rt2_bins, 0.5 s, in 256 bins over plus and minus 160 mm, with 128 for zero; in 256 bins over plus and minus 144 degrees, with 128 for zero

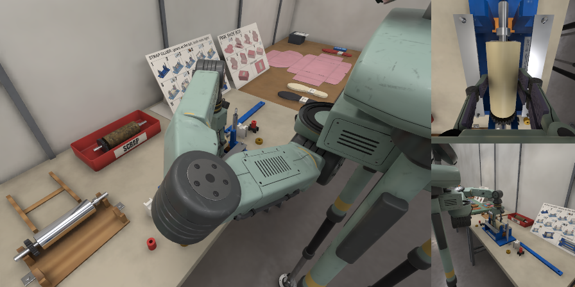R 519 30 906, 0 0 -100, -100 1 0, 55. Base. Camera 195 463 1385, 44 -62 -65, -81 -59 3

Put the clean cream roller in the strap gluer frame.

0 128 128 119 128 128 128 158 128 128 128
